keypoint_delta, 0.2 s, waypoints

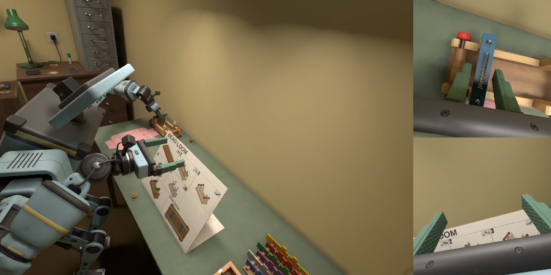R -67 387 493, 83 7 55, 55 3 -83, 110. L -258 670 1247, 38 87 33, 66 0 -75, 32. Base. Camera 770, 6 55 83, 99 -11 0

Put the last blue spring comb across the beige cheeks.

L498489498 B500500500
